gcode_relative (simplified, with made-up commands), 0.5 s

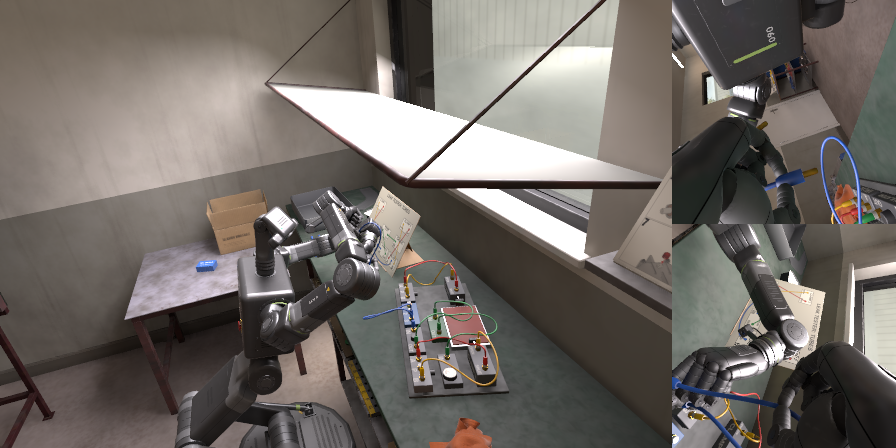R 404 6 359, 56 -12 -82, 18 98 -2, 0, tips 19 37 107, 20 51 109, 7 45 63, -10 43 55, -22 42 50. L 421 -15 195, 15 -90 -40, 98 18 -4, 0, tips 18 -35 106, 19 -56 108, 7 -45 63, -10 -42 56, -22 -42 51. Base. Camera 65 -1259 1025, 18 89 -42, 96 -26 -13

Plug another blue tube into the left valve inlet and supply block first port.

T1 G91 G1 X49.9 Y11.0 Z36.9 A1.4 B10.9 C6.2 S0.0
T1 M100 (thumb) 1.0 6.8 -4.2
T1 M100 (index) 1.8 -4.7 -4.7
T2 G91 G1 X0.6 Y72.5 Z107.6 A0.5 B-2.5 C14.0 S0.0
